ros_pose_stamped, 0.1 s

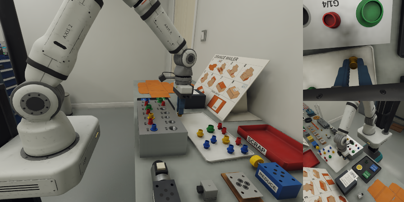R 530 149 846, -1 0 -100, -4 100 0, 14. Base. Camera 350 -456 1114, 8 94 -34, 100 -8 1
pose: {position: {x: 0.5302, y: 0.1494, z: 0.8462}, orientation: {x: 0.018, y: -1.000, z: 0.000, w: 0.005}}
gripper: {position: 0.0143}
base: {forward: 0.0000, left: 0.0000, turn_left: 0.000}

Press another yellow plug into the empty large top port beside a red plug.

pose: {position: {x: 0.5190, y: 0.1423, z: 0.8839}, orientation: {x: 0.018, y: -1.000, z: 0.000, w: 0.005}}
gripper: {position: 0.0004}
